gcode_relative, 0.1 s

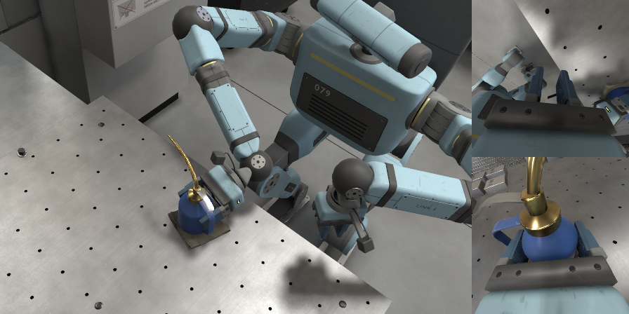R 741 -42 934, 93 -25 -26, -26 -97 0, 77. L 603 223 975, 0 0 -100, 74 -67 0, 26. Camera 1237 358 1864, -55 -35 -76, -63 77 10

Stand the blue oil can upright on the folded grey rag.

T1 G91 G1 X0.1 Y0.0 Z-0.5 A0.0 B0.0 C0.0 S90.5
